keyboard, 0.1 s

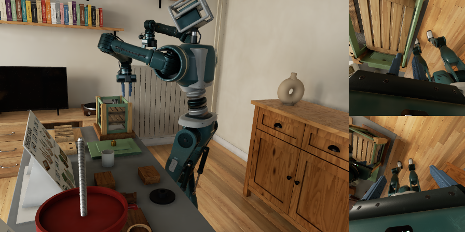R -159 134 1829, 0 100 0, 47 0 88, 110. L -269 342 1634, 6 99 -14, 92 0 39, 28. Base. Camera 593, 2 27 96, 100 -6 0

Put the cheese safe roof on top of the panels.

-
